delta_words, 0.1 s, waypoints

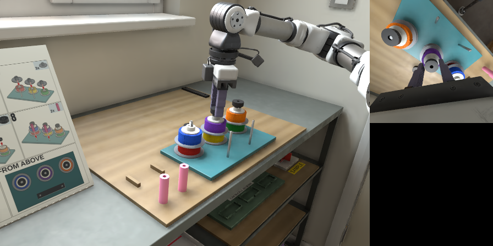R 103 295 752, 0 100 0, 16 0 -99, 37. Base. Camera 404, 3 41 91, 100 -7 0

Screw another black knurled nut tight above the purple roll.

R near 1 ccw 5 close 15 B500500500
